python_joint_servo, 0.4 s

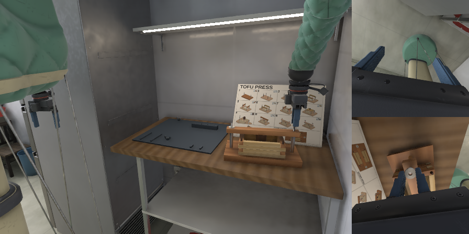R joints 30 87 -64 83 91 -56 88, 532 -857 961, 0 0 -100, -100 5 0, 24. L joints 24 61 -70 139 41 -86 74, 366 228 965, 0 0 -100, 0 -100 0, 110. Torso joints 945. Base. Camera -425 -631 1265, 92 27 -28, 26 -96 -5
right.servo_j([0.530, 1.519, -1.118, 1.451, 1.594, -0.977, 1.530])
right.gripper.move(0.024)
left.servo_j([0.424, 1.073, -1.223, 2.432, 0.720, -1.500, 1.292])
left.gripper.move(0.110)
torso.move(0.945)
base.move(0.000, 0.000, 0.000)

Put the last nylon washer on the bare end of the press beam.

right.servo_j([0.522, 1.503, -1.121, 1.437, 1.589, -0.964, 1.529])
right.gripper.move(0.000)
